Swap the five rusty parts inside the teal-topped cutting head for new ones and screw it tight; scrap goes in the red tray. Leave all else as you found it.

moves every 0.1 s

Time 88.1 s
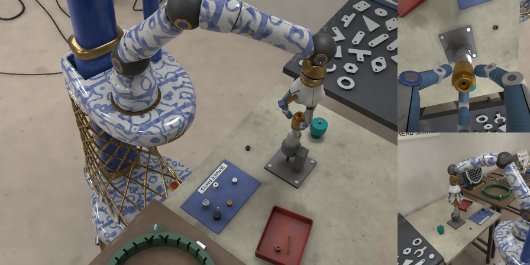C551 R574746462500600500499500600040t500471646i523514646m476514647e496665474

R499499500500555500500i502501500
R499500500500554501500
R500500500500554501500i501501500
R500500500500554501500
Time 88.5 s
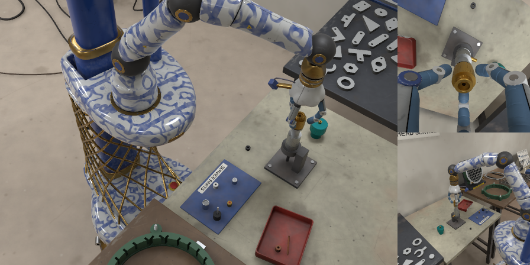C551 R574746463500600500573500568043t500471646i525514646m475515647e497664479

R500500500500555501500
R500500500500555501500
R500500500499554501500
R500500499499554501500
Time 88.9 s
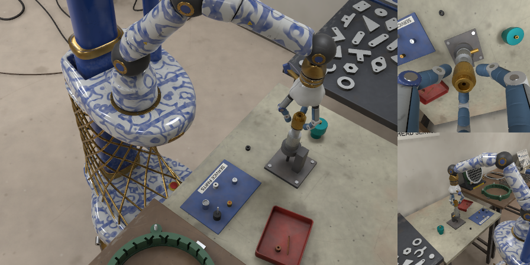C551 R574746463500600500600500492043t500471646i526515646m475515647e498663483

R500500500500555500500
R500500500500555500500
R499499500500554500500
R500499500500554501500
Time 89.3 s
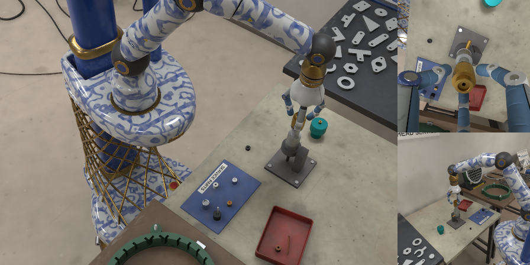C551 R574746463500600500561500421043t500471646i526515646m475515647e500663487

R500500500500555501500
R500500499499555501500
R500500500499554500500
R500500500499554500500
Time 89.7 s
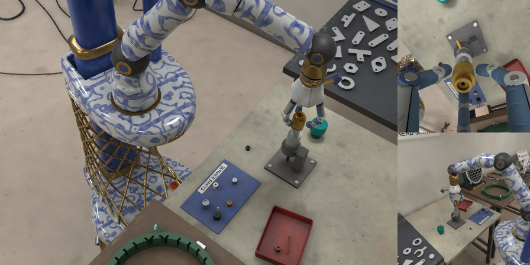C551 R574746463500600500483500401043t500471646i526515646m475515647e501663491

R499500500500555501500
R500500500500551500500
R500499500500531500500
R499499500500511500500
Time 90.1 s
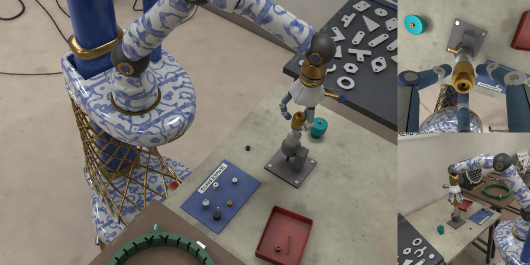C551 R574746463500600500425500434043t500471646i526515646m475515647e502663494

R500500500
hold
R500500500t500502500i498499500m503498499
Rt500504500i496497500m505497499
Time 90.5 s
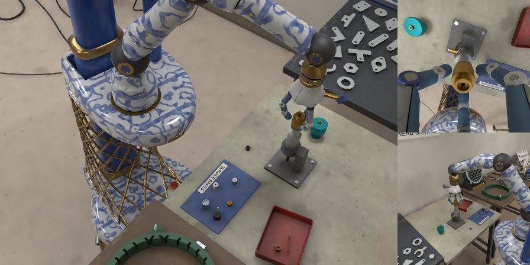C551 R574746463500600500424500436041t500471646i525515646m476514647e502663494

Rt500504500m505497500
Rt500504500i496498500m504498500
Rt500504500i496498500m504498500
Rt500499500i496498500m499500500
Rt500503499i496498499m504497499
Rt500511496i487493494m514492494
Rt500515494i483490491m519489490
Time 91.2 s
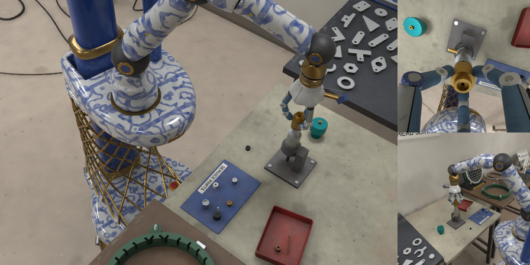C551 R574746462500600500424500435033t500474647i520512647m479512647e502663494

Rm518490491
R500500500500496500500
R500499500500477500500
R500499500500456500500
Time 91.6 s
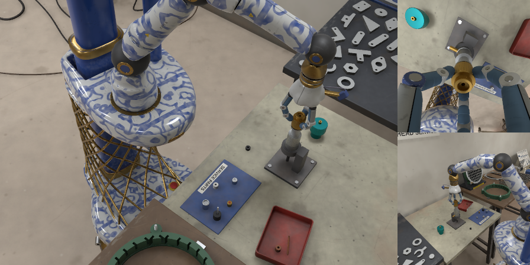C551 R574746462500600500441500419030t500476646i519512646m480511646e502663493

R500499500500447499500t500514494i483489491m518489490
R500499500500445499500t500516493i481488489m520488489
R499499500500444500500t500518492i479487488m523487487
R499499500500445500500i478486487m524487486
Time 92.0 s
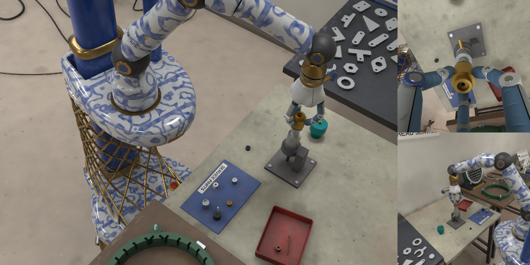C551 R575746462500600500511500401030t500477646i519512646m480511646e501663490

R499499500501445499500
R499499500501445499500
R499499500500445500500
R499499500500445500500
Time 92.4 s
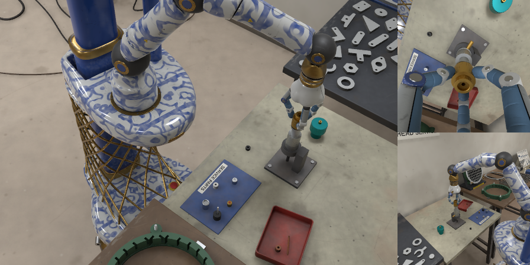C551 R575746463500600500586500450029t500477646i519512646m481511646e499663486

R499499500501444500500
R499499500501444499500
R499499500500445499500
R499498500500445499500
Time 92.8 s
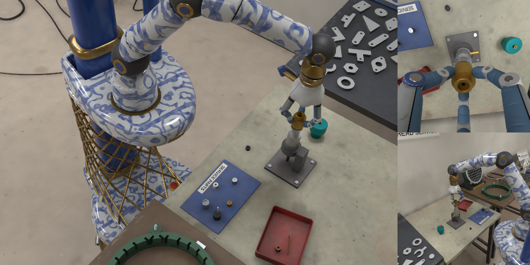C551 R575746463500600500598500521029t500477646i519512646m480511646e498663482

R499498500500445500500
R499499500500445500500
R500498500500445500500
R500498500501445499500
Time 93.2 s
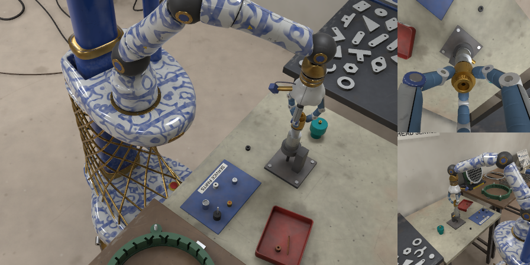C551 R574746463500600500541500591029t500477646i519512646m480511646e497664478

R500498500501445499500
R500498500500444499500
R500498500500445500500
R499498500500449500500
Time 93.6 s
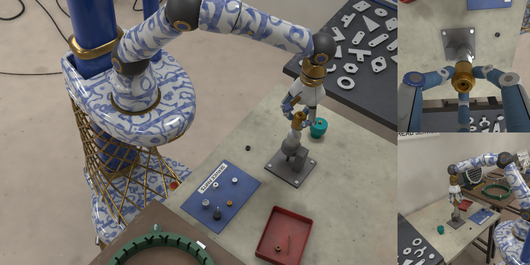C551 R574746463500600500460500592029t500477646i519511646m481511646e496666473

R500496500500468499500
R500493500500489499500i479485486m524488486
R499494500500498500500t500515493i482487489m521490489
Rt500513494i484489491m518491491
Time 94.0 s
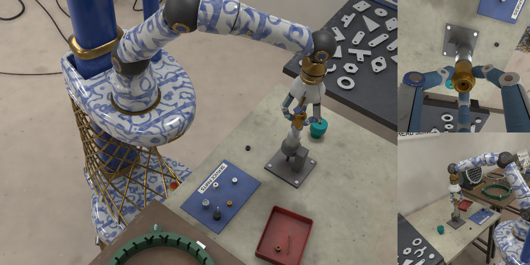C551 R574744462500600500443500582029t500477646i520511646m481512646e495666472

R500498500
Rt500516493i481488489m520489489
R500497500t500519491i478486486m523487486
R500491500
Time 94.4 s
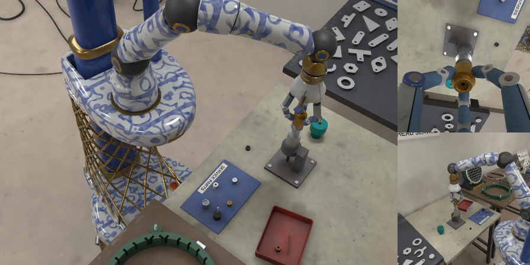C551 R574743462500600500443500582029t500476646i520511646m481511646e495666472

R499484501500502500500
R497482504500508500500i478487487
R495485507500515500500
R490496513500519500500
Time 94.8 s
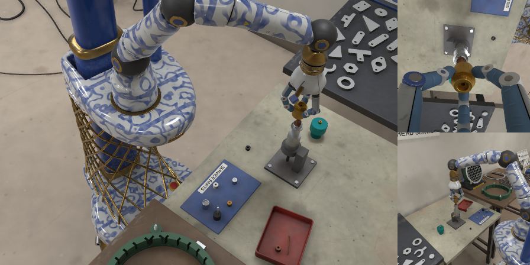C551 R573737464500600500454500589029t500477646i519511646m481511646e493664474

R485508520500521501500
R481519526500521501500
R478527531500521500500
R476532532500521500500
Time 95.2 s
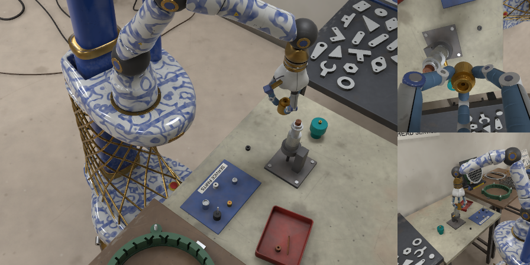C551 R564747477500600500488500599029t500477646i519511646m481511646e488658481

R477535531500521501500
R479538529500520501500
R480540526500520500500
R482542523501521500500
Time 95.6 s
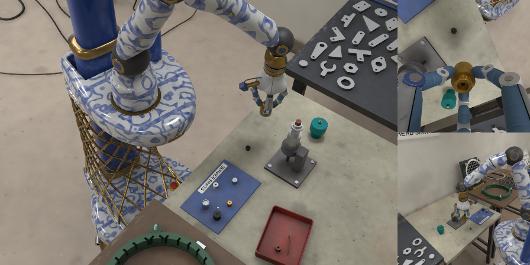C551 R555765489500600499519500598029t500477646i519511646m481511646e487657486

R485544520501521500500
R489545515500521500500
R492543511500521501500
R495537506500521501500
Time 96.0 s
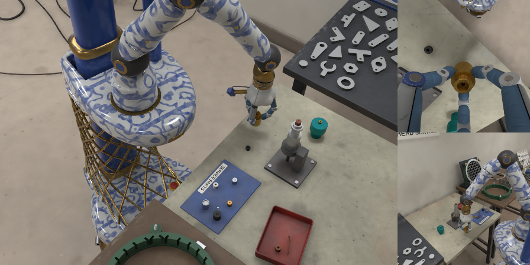C551 R551785495499600500549500587029t500477646i519511646m481511646e496661487

R497530503500519500500
R498521501500512500500
R500514500
R500506500
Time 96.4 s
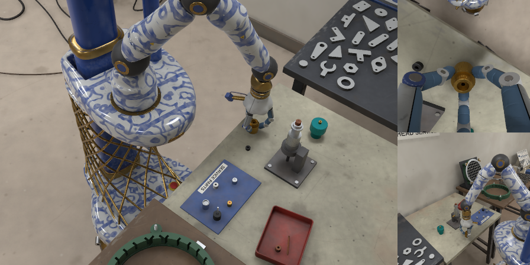C551 R551794495499600500561500579029t500477646i519511646m481511646e503665487

hold
hold
hold
R501500500t500514494i483489491m518490491
Rt500505498i494496497m506496497
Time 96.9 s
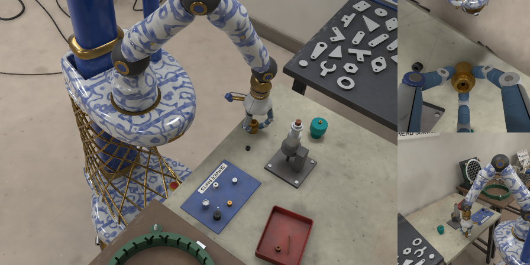C551 R551794495500600500561500579029t500477646i519511646m481511646e504666487

R500499500500499499500t500499500i501500500m499500500
Rt500499500i501501500m499501500
R500500500500500500500t500498500i501501500m499501500
R500498500t500498500i501501500m499501500
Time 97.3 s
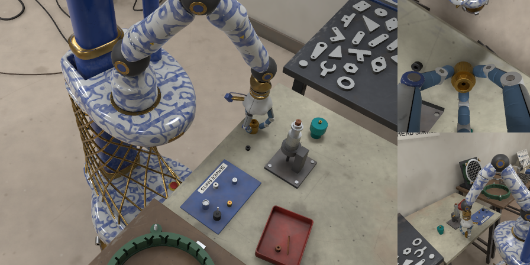C551 R551794495500600500560500580034t500474646i522512646m479513646e503666488

R500489500500501500500t500496500i503501500m497501500
R500479499500502500500t500497500
R500467499500505500500t500499500i502501500m497502500
R500458499500510500500t500499500i502501500
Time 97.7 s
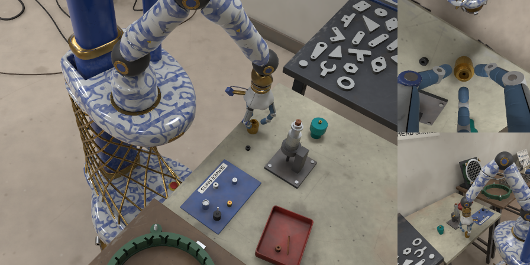C551 R551785495500600500564500577040t500471646i524513646m476514646e497661489

R501452497500516501500i501501500m498501500
R504449495500520501500i501501500
R507449491500522501500i501501500
R510451487500523501500
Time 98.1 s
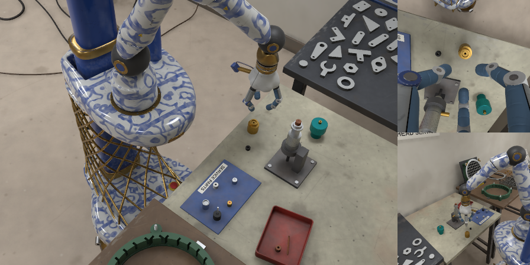C551 R552763493500600500583500556043t500470646i525514647m474515647e485654493

R514454481500523500500
R518458475500523500500
R523465469500523501500
R527474464500523501500
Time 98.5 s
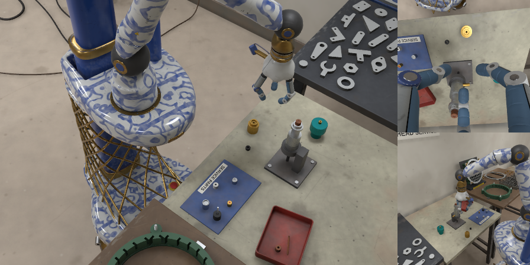C551 R558746485500600500596500529043t500470646i526515647m474515647e484654493

R528482461500523500500
R527488462500523500500
R523496467499523500500
R519505474499523500500
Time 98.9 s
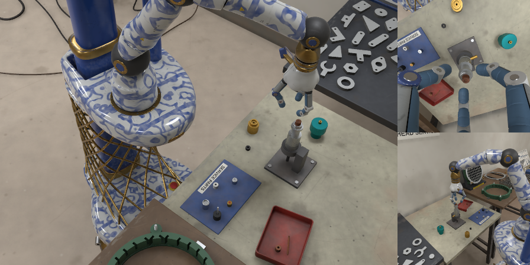C551 R571739467500600500600500490043t500470646i526515647m474515647e494660486

R511514484499520500500
R506520491499516500500
R502520496500510499500
R500516499
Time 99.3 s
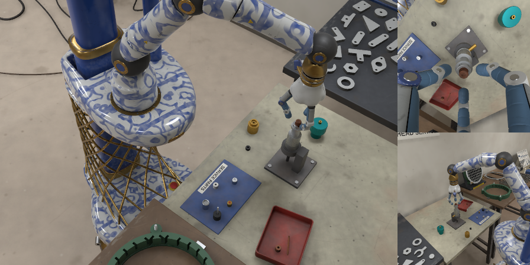C551 R574745463499600500595501468043t500470646i526515647m474515647e499663484

R499508500
hold
R500500500
hold
Rt500502500i498499500m502499500
Rt500504500i496498500m504498500
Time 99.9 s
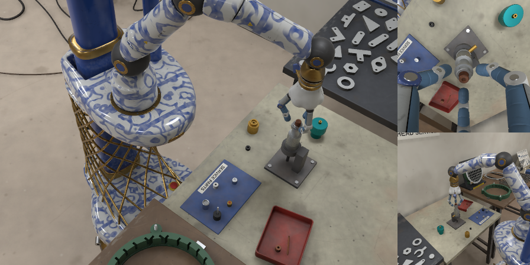C551 R574749463500600500594500466042t500471646i525514647m475514647e499664484

R500500500t500504500m504498500
Rt500504500i496498500m504498500
Rt500504500i496498500m504498500
Rt500504500i496498500m504498500
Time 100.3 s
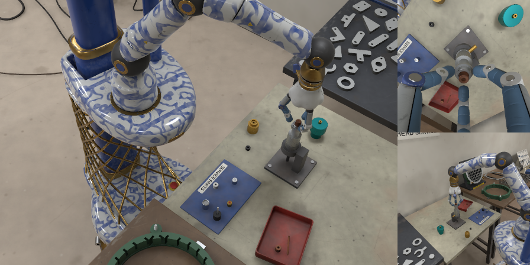C551 R574749463500600500594500466033t500476646i521512647m479512647e499664484

Rt500504500i496498500m504498500
Rt500504500i496497500m504497500
Rt500504500i496497500m504497500
Rt500504500i496497500m504497500
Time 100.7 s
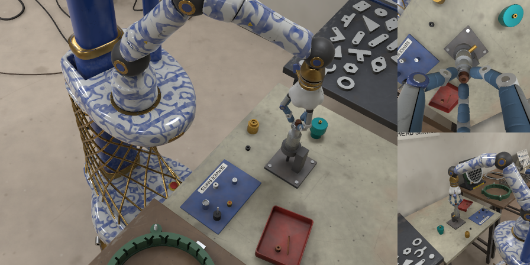C551 R574749463500600500594500466022t500481646i517509647m483509647e499664484

Rt500504500i495498500m505498500
Rt500504500i495498500m505498500
Rt500504500i495498500m505498500
Rt500504501i499500500m501500500
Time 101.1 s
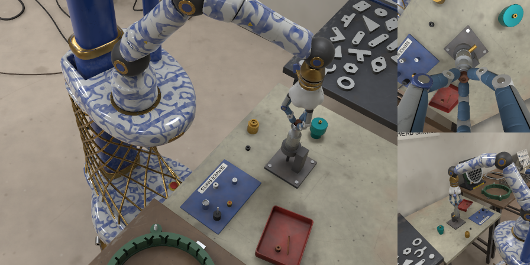C551 R574749463500600500594500466013t500485647i513507647m487507648e499664484

Rt500501499i497498498m503498498
Rt500505497i492495495m509495495
Rt500508495i486492492m514492492
Rt500510495i486492492m515491491
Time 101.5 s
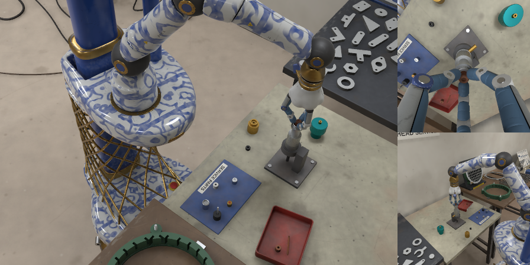C551 R575749463500600500594500466012t500486646i512507647m488507647e499664484

R500499500
R500492500m516492491
R500485500
R499484496500504500500m515492492
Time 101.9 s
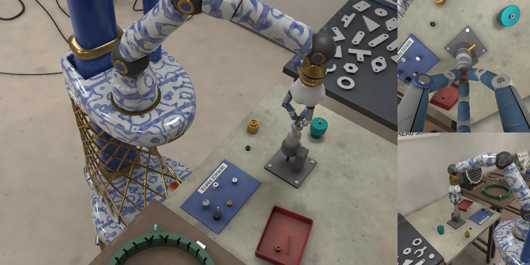C551 R575745462500600500594500466011t500487646i512506646m488507647e498663484

R499488490500508501500
R497497481500510501500
R496508474500510500500
R495517467500510500500
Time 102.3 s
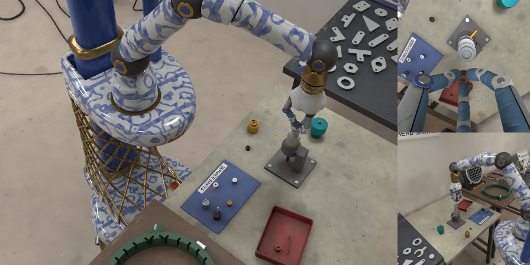C551 R573744455500600500589500454011t500487646i512506646m489507647e499664482

R495524462500510500500
R495528460499510500500
R494529459499510500500
R494530460500510499500
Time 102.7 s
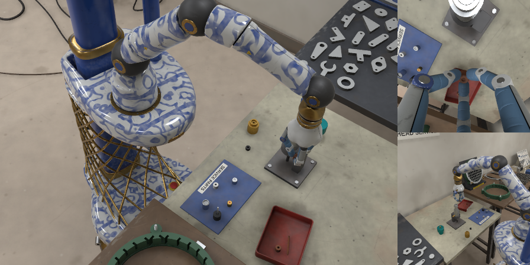C551 R571756438499600500581501441011t500487646i512506646m489507647e503670474

R494532460500511499500i486494492
R495532461499511500500
R495532463499510500500
R495531464499510500500
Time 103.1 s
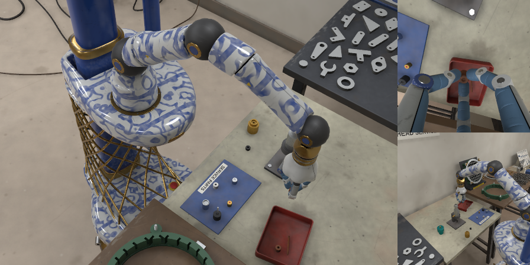C551 R569772419499600500569501427011t500487646i511507646m488507647e507680464

R495530467499510499500
R496527473500510499500
R497523479500510500500
R498519486499510500500
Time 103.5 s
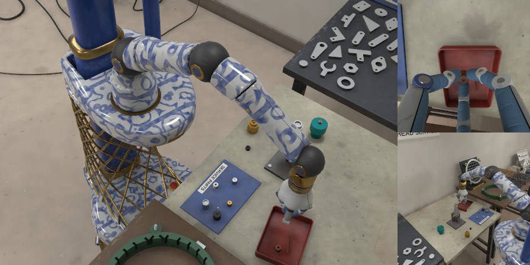C551 R567783407500600501557501418011t500487646i511507646m488507647e509690457

R499514492499509500500
R499507497500506500500
R500502499
hold
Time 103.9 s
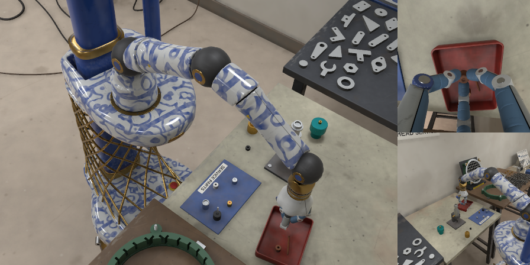C551 R567786406500600500550501414011t500487646i511507646m488507647e510693455

R500499500499500499500
hold
R500499501500500500500
hold
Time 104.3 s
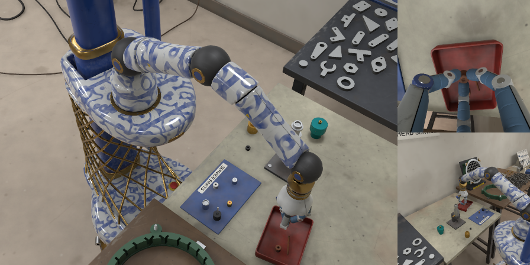C551 R567786406500600500550500414011t500487646i511507646m488507647e510693456

hold
R500507499
R500515499
R501518499
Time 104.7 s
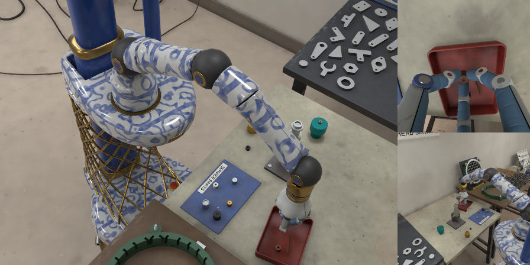C551 R567790406500600500550500414011t500487646i511507646m488507647e511695455

R500516500
R500513500
R500509500
R500504500
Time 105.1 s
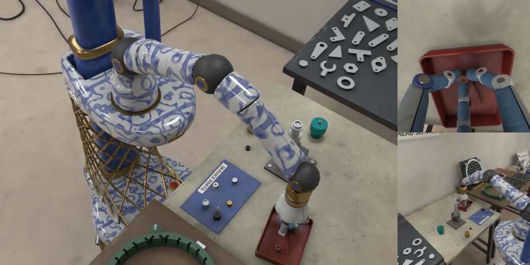C551 R567795405500600500550500414011t500487646i511507646m488507647e512698454

hold
hold
R500501500t500506497i489496495m511494494
Rt500502499i496499498m504498498
R500501500500499500500t500499500i501500500m499500500
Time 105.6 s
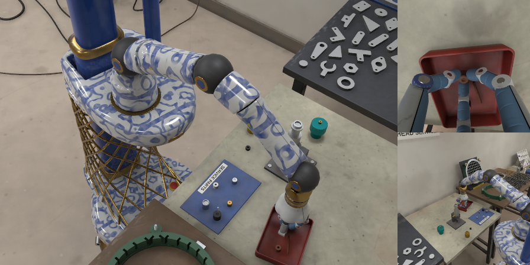C551 R567795406500600500550500414011t500486646i512507646m488507647e512698454

Rt500499500i501501500m499501500
Rt500498500i502501500m499501500
R499499500500501500500t500498500i502501500m498501500
R500489500t500494500i505503500m494504500
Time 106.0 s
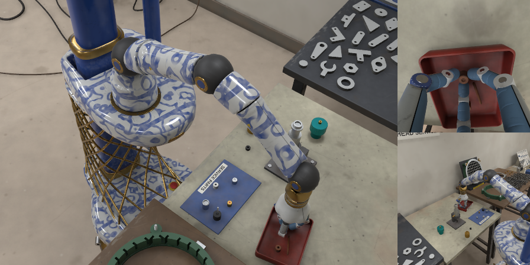C551 R567796405500600500551500414016t500484646i514508646m486508647e512698454

R500478501500502500500t500489500i510506500m490506500
R501467505500512500500t500484500i514508500m486508499
R501460511501522501500t500488500
R502457520501527501500m493504500
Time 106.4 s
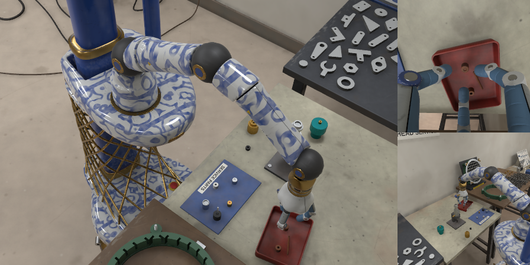C551 R568782408500600500535500406044t500469646i526515646m474515646e511690458

R504457529500529501500
R504459534500529501500
R505462537500529501500
R505464538500529501500
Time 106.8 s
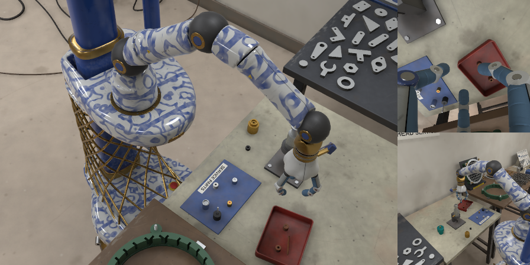C551 R569766420500600500497500400050t500467646i528516646m472516647e509677471

R505465540500529501500
R505467542501529501500
R506469542501529500500
R506471542500529501500
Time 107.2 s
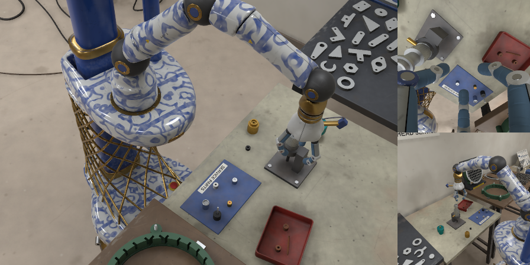C551 R572750441501600500449500414050t500467646i529516646m472517647e505668484

R505474542500529501500
R505482539500529501500
R504490534500529501500
R504502526500529500500
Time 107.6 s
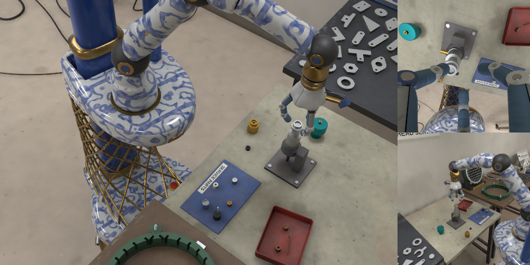C551 R574741458500600499417500444050t500467646i529516646m472517647e503664494

R502513518501527500500
R501525508501520500500
R500535503500511500500
R500537501
